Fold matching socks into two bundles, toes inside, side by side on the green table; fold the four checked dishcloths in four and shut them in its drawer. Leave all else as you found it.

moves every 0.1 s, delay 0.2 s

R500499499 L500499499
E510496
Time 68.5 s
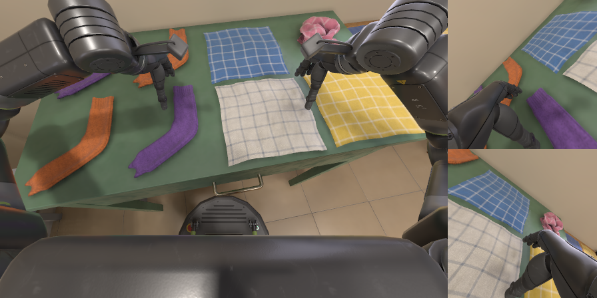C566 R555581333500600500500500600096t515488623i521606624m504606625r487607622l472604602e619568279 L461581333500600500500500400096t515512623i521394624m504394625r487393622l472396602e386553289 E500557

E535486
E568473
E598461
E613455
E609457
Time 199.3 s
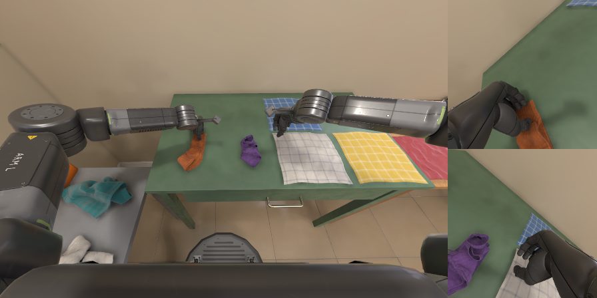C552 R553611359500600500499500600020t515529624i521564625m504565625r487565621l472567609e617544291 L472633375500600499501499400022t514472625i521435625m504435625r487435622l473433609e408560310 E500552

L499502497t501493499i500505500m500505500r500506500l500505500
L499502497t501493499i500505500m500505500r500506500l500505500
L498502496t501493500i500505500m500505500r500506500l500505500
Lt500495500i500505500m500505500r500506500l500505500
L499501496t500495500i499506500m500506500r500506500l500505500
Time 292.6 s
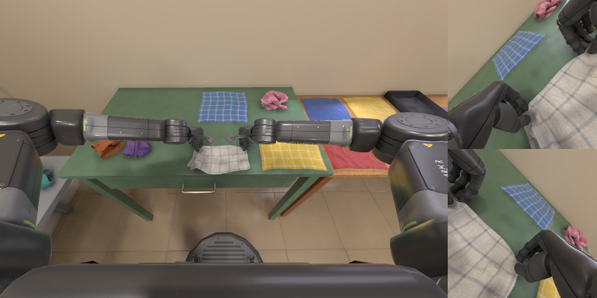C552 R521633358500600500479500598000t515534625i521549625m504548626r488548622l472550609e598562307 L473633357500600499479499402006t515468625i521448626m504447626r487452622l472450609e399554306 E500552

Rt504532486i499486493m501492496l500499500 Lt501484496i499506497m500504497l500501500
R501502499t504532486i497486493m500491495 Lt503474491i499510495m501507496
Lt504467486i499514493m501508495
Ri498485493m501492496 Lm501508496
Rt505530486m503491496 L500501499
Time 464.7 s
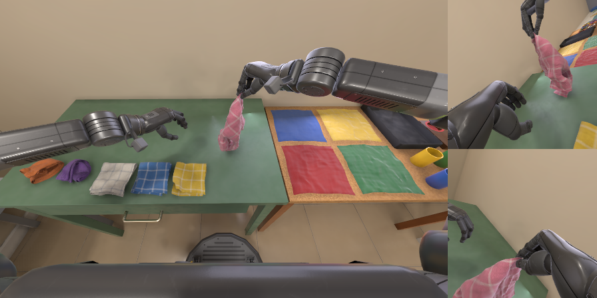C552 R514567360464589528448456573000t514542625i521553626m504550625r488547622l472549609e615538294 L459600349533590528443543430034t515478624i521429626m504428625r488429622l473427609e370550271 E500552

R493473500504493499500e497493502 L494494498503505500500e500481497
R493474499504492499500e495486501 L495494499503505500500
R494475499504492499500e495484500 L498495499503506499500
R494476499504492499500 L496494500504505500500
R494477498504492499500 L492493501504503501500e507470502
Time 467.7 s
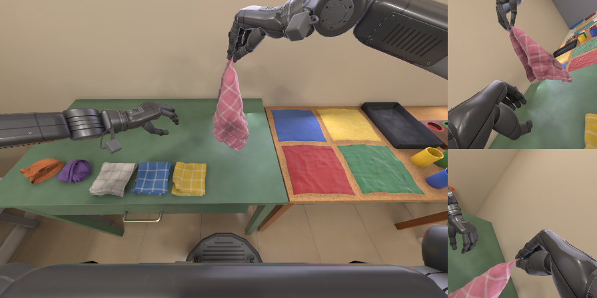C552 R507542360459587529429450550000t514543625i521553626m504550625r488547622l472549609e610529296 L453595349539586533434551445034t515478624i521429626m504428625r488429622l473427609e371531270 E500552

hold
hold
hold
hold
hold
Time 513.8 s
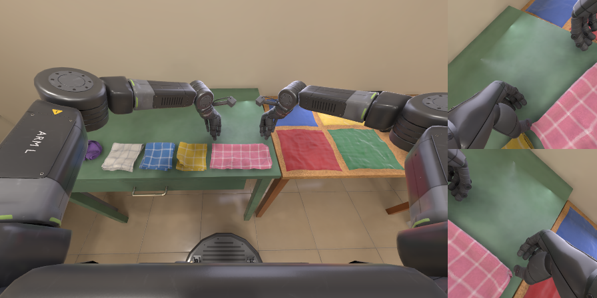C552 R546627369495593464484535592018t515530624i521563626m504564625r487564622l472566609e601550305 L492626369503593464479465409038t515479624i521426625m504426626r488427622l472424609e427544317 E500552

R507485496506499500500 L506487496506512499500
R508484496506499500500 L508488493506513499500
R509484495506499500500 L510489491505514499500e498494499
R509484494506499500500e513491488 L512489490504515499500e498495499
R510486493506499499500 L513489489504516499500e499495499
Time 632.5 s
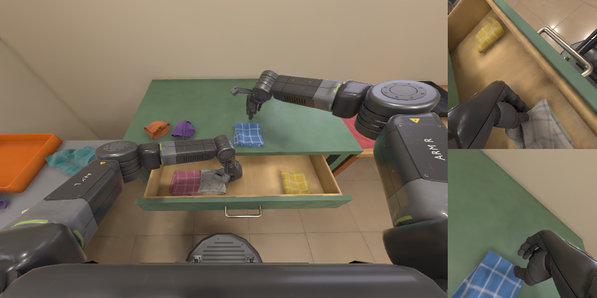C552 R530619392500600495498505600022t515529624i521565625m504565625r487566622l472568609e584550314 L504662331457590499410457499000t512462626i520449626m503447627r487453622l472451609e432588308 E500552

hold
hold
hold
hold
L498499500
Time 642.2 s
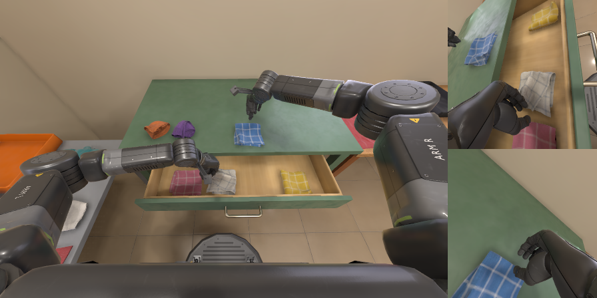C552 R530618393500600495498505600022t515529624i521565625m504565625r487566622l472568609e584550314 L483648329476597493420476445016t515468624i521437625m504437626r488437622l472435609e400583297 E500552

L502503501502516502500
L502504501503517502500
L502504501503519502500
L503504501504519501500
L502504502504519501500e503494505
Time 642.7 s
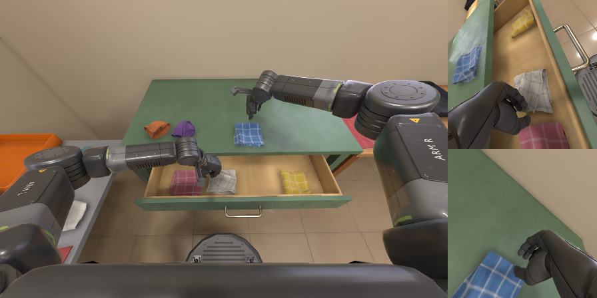C552 R530618393500600495498505600022t515529624i521565625m504565625r487566622l472568609e584550314 L484650330473596503409475467016t515468624i521437625m504437626r488437622l472435609e402581299 E500552

L502505501504518501500e503494505
L502505502503516501500
L502505501503514501500
L501505501503512500500
L500506500502509500500
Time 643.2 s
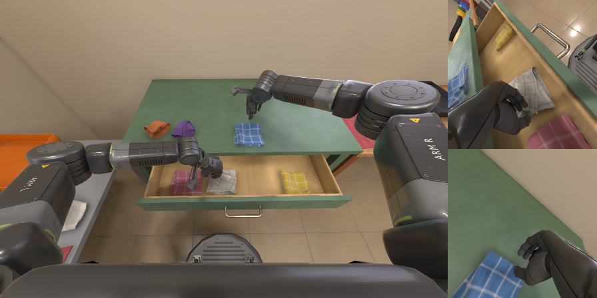C552 R530618392500600495498505600022t515529624i521565625m504565625r487566622l472568609e584550314 L485653332474595517403475495016t515468624i521437625m504437626r488437622l472435609e403579301 E500552

L500507500501505500500
L500508499501503500500
L500510499
L500511499
L500513499
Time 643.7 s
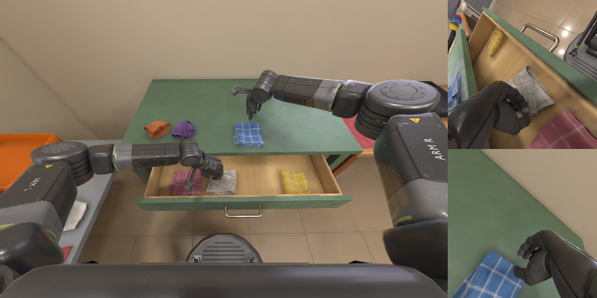C552 R530618392500600495498505600022t515529624i521565625m504565625r487566622l472568609e584550314 L485657333476595522403475503016t515468624i521437625m504437626r488437622l472435609e404581301 E500552

L500512499
L500508499
hold
hold
hold
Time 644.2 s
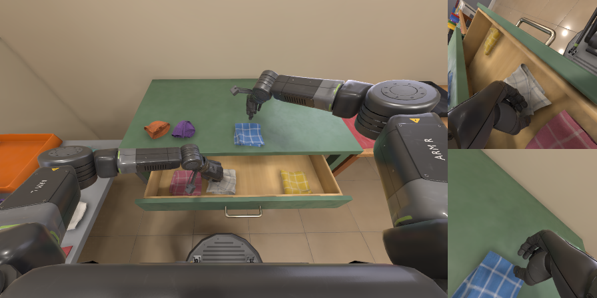C552 R530618392500600495498505600022t515529624i521565625m504565625r487566622l472568609e584550314 L485662333476595522403475503016t515468624i521437625m504437626r488437622l472435609e405583300 E500552

hold
L500500499
hold
L500501499
L500501500
L500501500499500501500
L500501499
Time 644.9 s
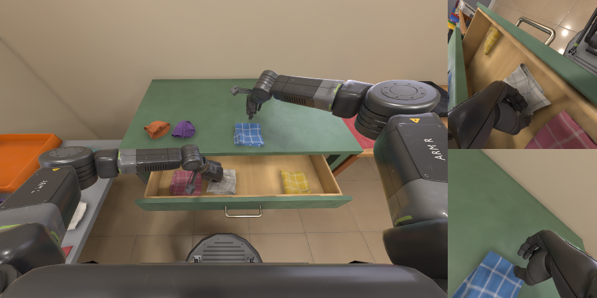C552 R530618392500600495498505600022t515529624i521565625m504565625r487566622l472568609e584550314 L485663333476595522403475503016t515468624i521437625m504437626r488437622l472435609e405583300 E500552

L500501499
L500501499
L500501499
L500501499
L500501499
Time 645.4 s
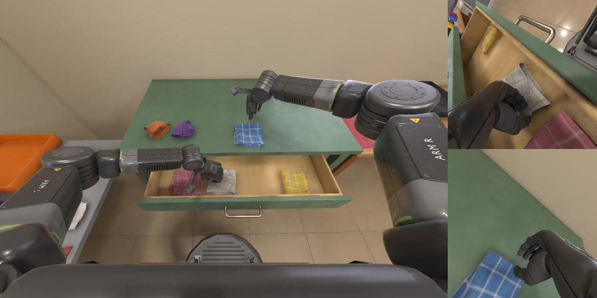C552 R530618392500600495498505600022t515529624i521565625m504565625r487566622l472568609e584550314 L485664333475595521404474503016t515468624i521437625m504437626r488437622l472435609e406584301 E500552

L500501499
hold
L499499499
hold
Li501499501
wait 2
L500499499
hold
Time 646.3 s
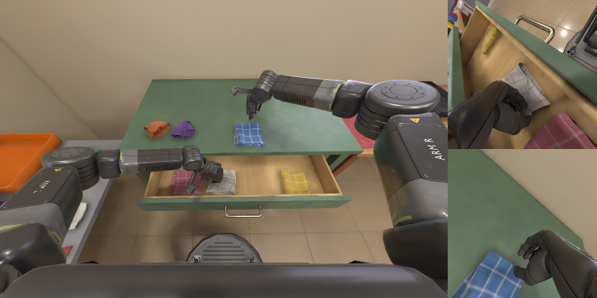C552 R530618392500600495498505600022t515529624i521565625m504565625r487566622l472568609e584550314 L485664333475595521404474503016t515469624i521438626m504437626r488437622l472435609e406584301 E500552

L500498499501501500500
L500497499i500499500
L500497499
L500497498
hold
L500498496
L500499494i500501500
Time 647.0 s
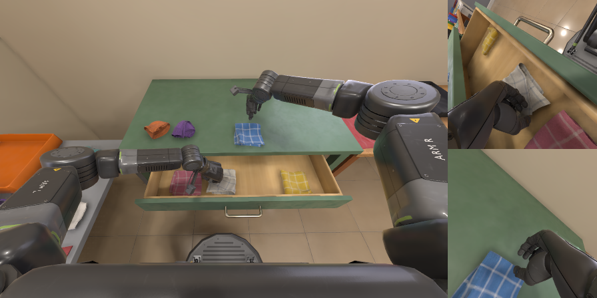C552 R530618392500600495498505600022t515529624i521565625m504565625r487566622l472568609e584550314 L485663332475594522404474504016t515469624i521437626m504437626r488437622l472435609e405584300 E500552

L500499491
L500499490
L500499490
L500499491
L500499493
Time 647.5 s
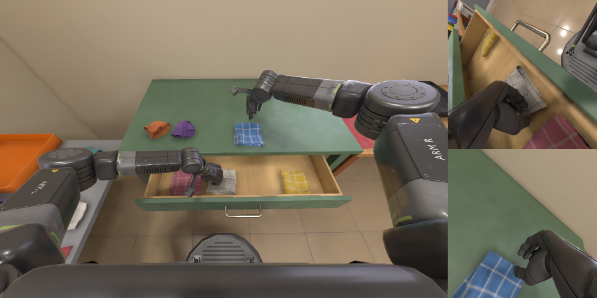C552 R530618392500600495498505600022t515529624i521565625m504565625r487566622l472568609e584550314 L485663329475594522404474504016t515469624i521438626m504437626r488437622l472435609e404584299 E500552

hold
hold
hold
L500492500499498499500t500505500i500495500m500495500r500495500l501495500
L500485501498496498500t500507500i500493500m500493500r500493500l501493500
L500482502498494498500
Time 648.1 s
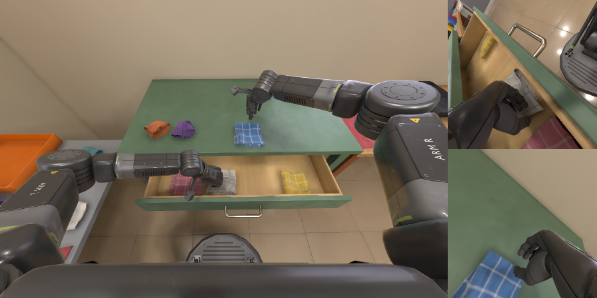C552 R530618393500600495498505600022t515529624i521565625m504565625r487566622l472568609e584550314 L485663327475594522404474504016t515469625i521438626m504437626r488437622l472435609e403584299 E500552

L500483503498494498500l500497500
L500486503498492497500
L500488503499491496500
L500491503499490496500
L501491504499488496500
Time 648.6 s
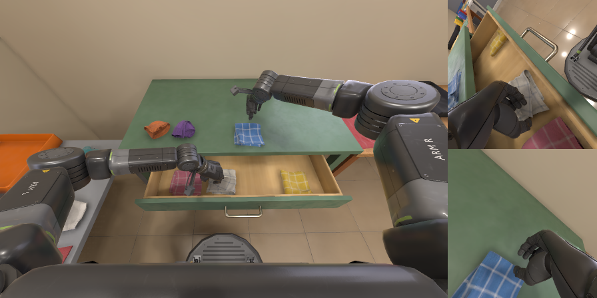C552 R530618392500600495498505600022t515529624i521565625m504565625r487566622l472568609e584550314 L485655328478596516403478494029t515475624i521431626m504430626r488430622l473428609e400582298 E500552

L502491504499487496500
L502491504499486495500
L501492505499484495500
L501493505499483495500
L501494505499483495500
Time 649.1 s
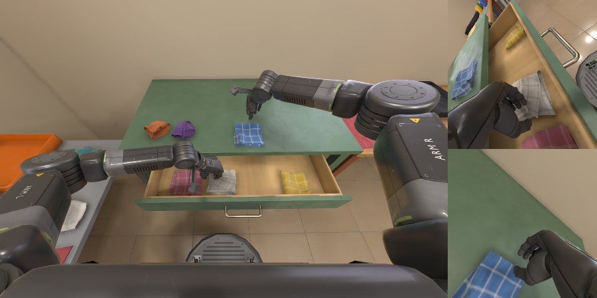C552 R530618392500600495498505600022t515529624i521565625m504565625r487566622l472568609e584550314 L486651330483598509405486472029t515475624i521431626m504430626r488430622l473428609e398584296 E500552

L502494505499483495500
L502495505499483495500e500505497
L502496505499483495500
L501498505499484496500
L501498504499484496500
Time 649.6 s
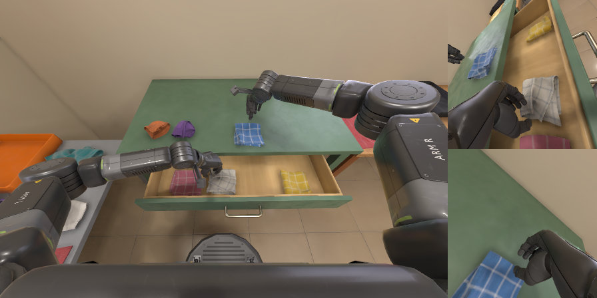C552 R530618393500600495498505600022t515529624i521565625m504565625r487566622l472568609e584550314 L487649333490599503417493445029t515475624i521431626m504430626r488430622l473428609e398587293 E500552

L502499503500484496500
L501499504501484496500
L501500503501485497500
L501499503502485497500
L501499503502485497500
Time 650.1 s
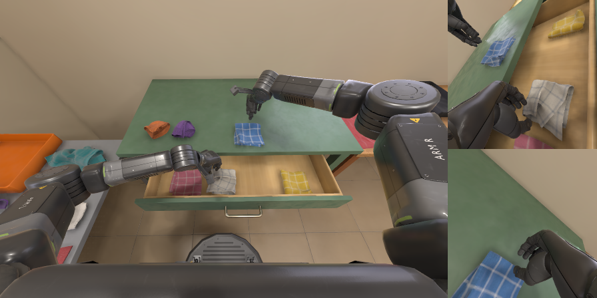C552 R530618392500600495498505600022t515529624i521565625m504565625r487566622l472568609e584550314 L487648336497600500435498424030t515475624i521431626m504430626r488430622l473428609e399592290 E500552

L501500503503486497500
L501500502503487498500
L501500502503487499500
L500501502503488499500r499499500
L501501503503488498500
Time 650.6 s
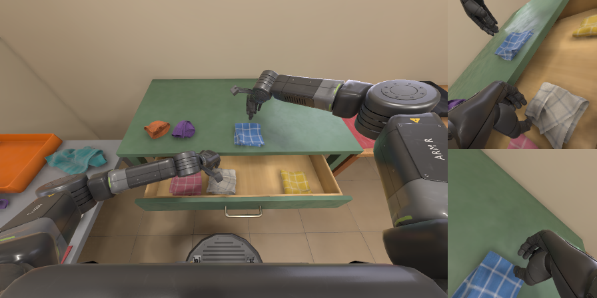C552 R530618393500600495498505600022t515529624i521565625m504565625r487566622l472568609e584550314 L488649337501600504456504410030t515475624i521431626m504430626r488431622l473428609e402599287 E500552

L500501503502489498500e507506498
L500501503502490499500r499498500
L499500502
L499500501500498500500r499497500
L498499501
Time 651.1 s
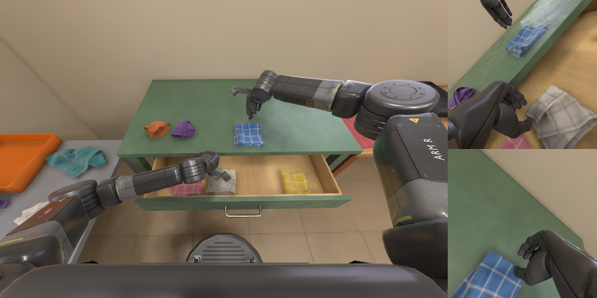C552 R530619393500600495498505600022t515529624i521565625m504565625r487566622l472568609e583550315 L489650339502600509474509404029t514476624i521431626m504431626r488431621l473428609e405603286 E500552

Lr499497500
Lm500500499
hold
Lr499497500
L498500499498499500500t501494500i500507500m500505501r500504500l500505500
L497501495495498501500t501488500i500512500m500511501r500510500l500511500
L497502490492497502500t501496499i499503499m499500500r500506500l500507500
L498503488490496502500t501486496i499507497m500503498r500507500l500507500
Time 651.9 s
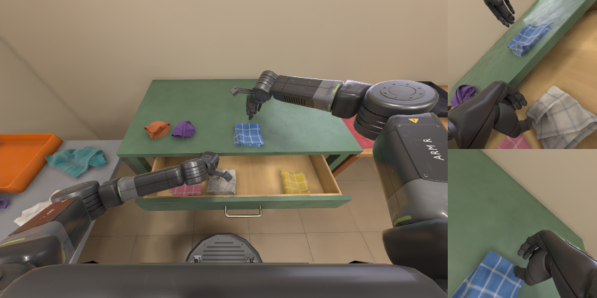C552 R530619393500600495498505600022t515529624i521565625m504565625r487566622l472568609e584550314 L488651337501600505476505403014t515468625i521439626m504439626r488437621l472436609e406603286 E500552

L498505488488495502500t499499500i500503500m500504500r500501500l500502500
L498509489485494503500t499500501i500502501m500504500r500503500l500503500
L497512491483494503500t499502502i500501501m500504501l500501500
L496514494483494503500t501491497i500504498m500502499
L497514496486495502500t500499500i500501500m500501500
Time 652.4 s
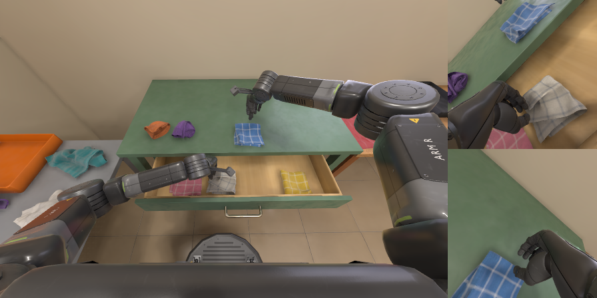C552 R530619393500600495498505600022t515529624i521565625m504565625r487566622l472568609e584550314 L486655331497598480486480403007t515465624i521443625m504442625r488442621l472440609e409604288 E500552

L498515496489497502500
L500514497493498501500
L500512498t500501501
L500508499499499500500
hold
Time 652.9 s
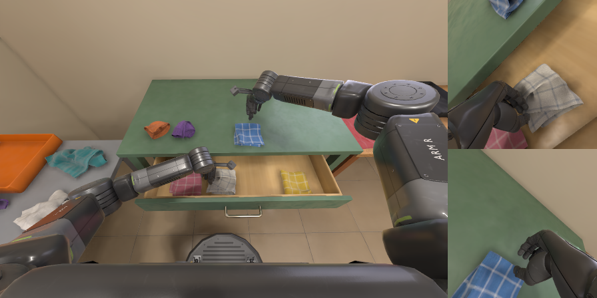C552 R530619393500600495498505600022t515529624i521565625m504565625r487566622l472568609e584550314 L486662330497594466491466406006t515464624i521443625m504442625r488442621l472440609e413605289 E500552

hold
L500499499500500500500
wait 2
L500500499
L500501499
L500501499
L500501499
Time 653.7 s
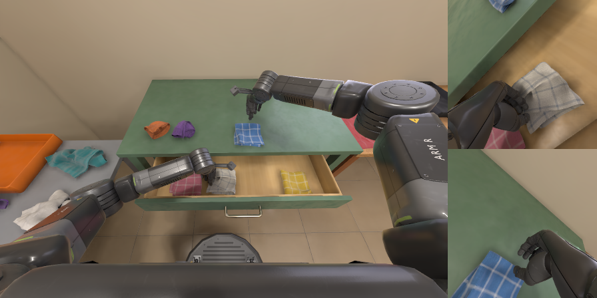C552 R530619393500600495498505600022t515529624i521565625m504565625r487566622l472568609e584550314 L486663330497594466492465407006t515463625i521443625m504442625r488442621l472440609e414606288 E500552

Le499498502
hold
L500499498
L500499496
L500499494
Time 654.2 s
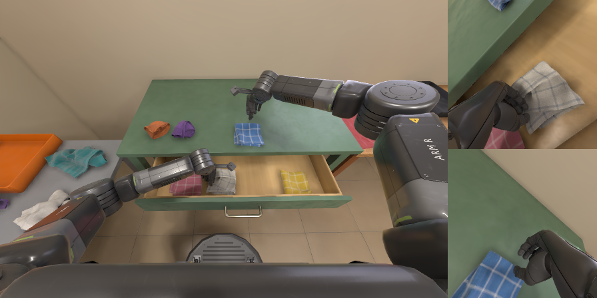C552 R530619393500600495498505600022t515529624i521565625m504565625r487566622l472568609e584550314 L486664329497594466492465407006t515463625i521443625m504442625r488442621l472440609e413605289 E500552

L500499493
L500499493
L500500493
hold
L500499498
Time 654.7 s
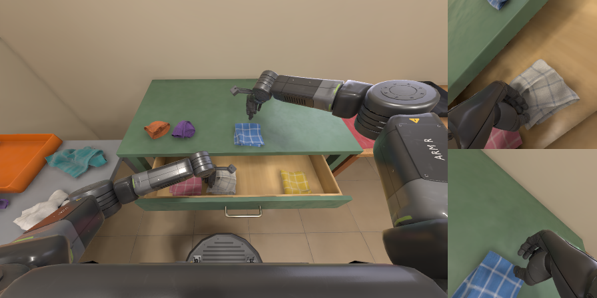C552 R530619393500600495498505600022t515529624i521565625m504565625r487566622l472568609e584550314 L486664327497594466492466406006t515463625i521443625m504442625r488442621l472440609e413606287 E500552

hold
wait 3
L500500500
L500501500
L500501500
L500501499
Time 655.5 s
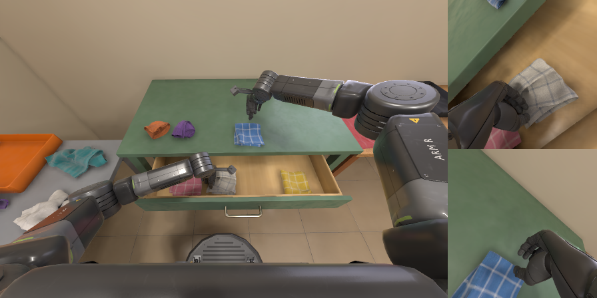C552 R530619393500600495498505600022t515529624i521565625m504565625r487566622l472568609e584550314 L486664327497594466492465407006t515463625i521443625m504442625r488442621l472440609e413606287 E500552

L500501499
L500501499i500499500
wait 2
L499500498m500500501r500501500l500501500
L499500497
L500500496
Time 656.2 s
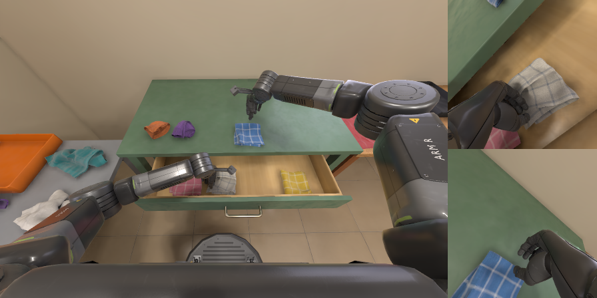C552 R530619393500600495498505600022t515529624i521565625m504565625r487566622l472568609e584550314 L486665327497594466492466406005t515463625i521444625m504443625r488442621l472440609e413606287 E500552

L500500495
L500500494i501499501
L499499495
L499499495
L499500495
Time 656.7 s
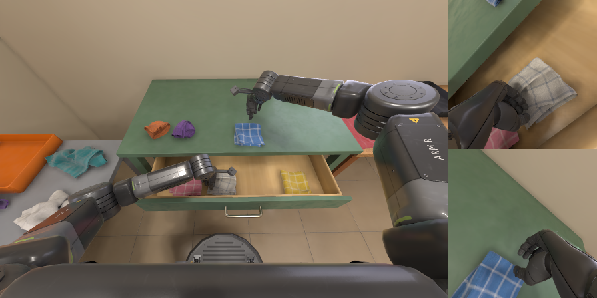C552 R530619393500600495498505600022t515529624i521565625m504565625r487566622l472568609e584550314 L486665325497594466492466406005t515463625i521443626m504443626r488443621l472441609e412607287 E500552

L500500495i500499500
Lm500500499
hold
hold
Li499499500
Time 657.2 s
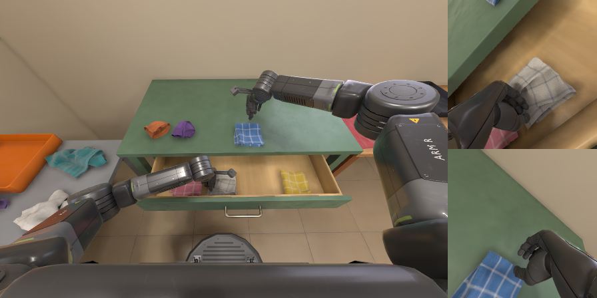C552 R530619393500600495498505600022t515529624i521565625m504565625r487566622l472568609e584550314 L486665323497594466492465407005t515464625i521443625m504443625r488443621l472441609e412607286 E500552

hold
Lm500500501
hold
L499499500
L499499501
L499500503
L500501504m500499500
L500500504
L500500503
L500501503i501498501
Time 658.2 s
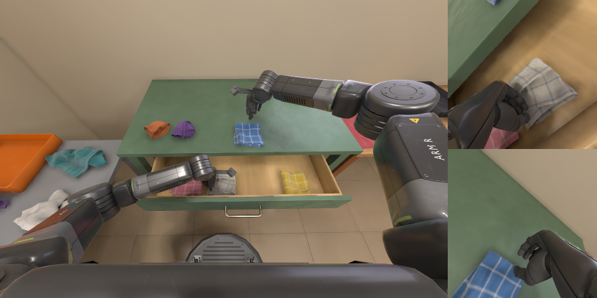C552 R530619393500600495498505600022t515529624i521565625m504565625r487566622l472568609e584550314 L486665325497594465492465407004t515464625i520444625m504444625r488443621l472441609e412607287 E500552

L500501504
L500500503i501497502m500498501
Li501496502m500497501
Li500495502
hold
